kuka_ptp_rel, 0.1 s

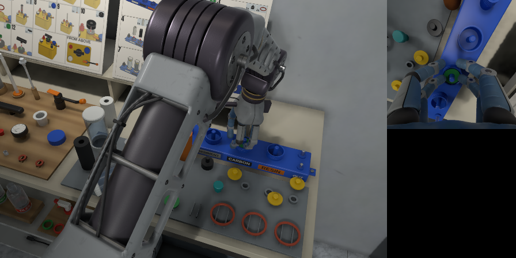R joints 10 48 81 6 56 -40, 922 -93 68, -6 10 -99, 90 43 -1, 19, tips 18 -19 146, 18 16 146, -18 21 146, -18 -20 146. Torso joints 392. Camera 287 -162 748, 66 21 -72, 32 -95 2

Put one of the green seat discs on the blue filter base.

GRIP(42.1)
SET_middle({middle_x 0.0, middle_y 1.3, middle_z 0.6})
